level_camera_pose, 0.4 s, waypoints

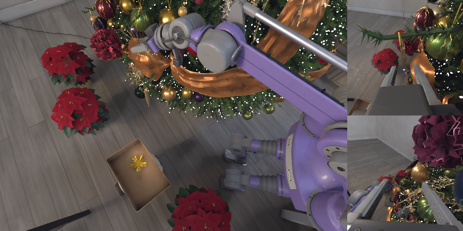R 208 70 419, -85 43 32, 29 -13 95, 80. L -100 464 452, -63 65 42, 56 0 83, 40. Camera 1356, 5 93 38, 100 -5 0
R552518355415543532529487595080 L475616363437565542556500583040

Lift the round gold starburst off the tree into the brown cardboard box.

L475616363437566541555500584007
